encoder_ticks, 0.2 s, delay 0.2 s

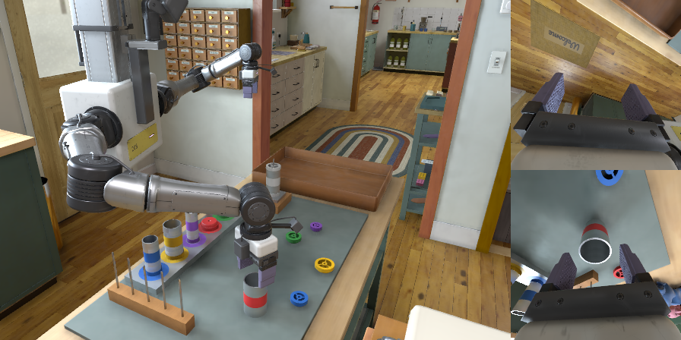R joints 97 57 -108 79 -84 79 -26, 578 -446 947, 0 0 -100, 74 -67 0, 71. L joints -8 89 35 113 100 -115 24, 345 517 1135, 0 0 -100, 0 -100 0, 94. Torso joints 459. Base. Camera 729 -1152 1513, -19 90 -40, 98 21 0
3154,2698,824,2952,1091,2950,1748,71,1957,3058,2448,3329,3186,735,2325,94,459,0,0,2048

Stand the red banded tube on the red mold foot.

3132,2696,822,2950,1083,2927,1750,71,1958,3059,2448,3329,3186,735,2325,94,459,0,0,2048
